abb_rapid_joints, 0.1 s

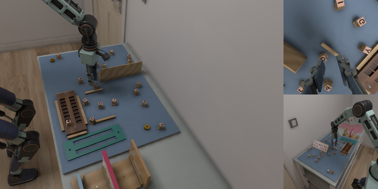R joints 17 39 -7 92 5 49 12, 530 -209 90, 0 -2 -100, -61 -80 1, 31. Torso joints 335. Base. Camera 359 -949 781, 37 59 -72, 90 -43 11
MoveAbsJ [17.3,38.7,-6.9,91.9,4.6,49.2,11.7], vmax, fine, tool0;
g_MoveTo 30.9;
Set_torso [335.4];
Set_base [0.0,0.0,0.0];

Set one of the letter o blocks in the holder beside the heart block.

MoveAbsJ [18.1,40.1,-4.3,90.1,3.5,50.1,5.2], vmax, fine, tool0;
Set_base [-0.1,-0.2,0.0];
